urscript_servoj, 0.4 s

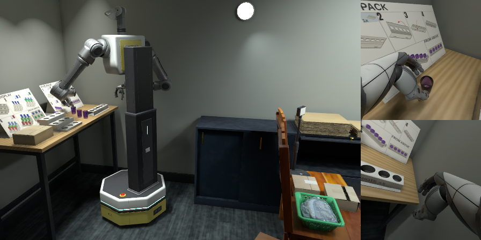R joints -17 33 -27 124 -12 -54 45, 446 -293 110, 21 0 -98, 98 -1 21, 53, tips 13 16 134, 26 85 135, 7 85 135, -11 44 71. L joints 21 35 -49 94 28 -34 61, 618 112 78, -2 -54 -84, -100 8 -3, 57, tips 13 -14 134, 26 -88 135, 6 -88 135, -11 -44 71. Torso joints 880. Base. Camera -1585 1520 665, 56 -78 -28, -81 -59 1
servoj([-0.2911, 0.5810, -0.4741, 2.1675, -0.2027, -0.9356, 0.7833]) # right
rq_move(124) # right
set_thumb([0.013, 0.016, 0.134]) # right
set_index([0.026, 0.085, 0.135]) # right
set_middle([0.007, 0.085, 0.135]) # right
set_ring([-0.011, 0.044, 0.071]) # right
servoj([0.3749, 0.6179, -0.8623, 1.6491, 0.4875, -0.5856, 1.0580]) # left
rq_move(114) # left
set_thumb([0.013, -0.014, 0.134]) # left
set_index([0.026, -0.088, 0.135]) # left
set_middle([0.006, -0.088, 0.135]) # left
set_ring([-0.011, -0.044, 0.071]) # left
set_torso([0.880])
set_base([0.000, 0.000, 0.0000])

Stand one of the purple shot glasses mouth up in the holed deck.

servoj([-0.2915, 0.5812, -0.4739, 2.1673, -0.2024, -0.9343, 0.7834]) # right
set_thumb([0.013, 0.017, 0.134]) # right
set_index([0.026, 0.086, 0.135]) # right
servoj([0.3634, 0.5560, -0.8656, 1.5799, 0.4440, -0.5571, 1.0476]) # left
rq_move(124) # left
set_thumb([0.013, -0.016, 0.134]) # left
set_index([0.025, -0.085, 0.135]) # left
set_middle([0.007, -0.085, 0.135]) # left
set_ring([-0.011, -0.043, 0.071]) # left
set_base([0.000, 0.000, 0.0001])
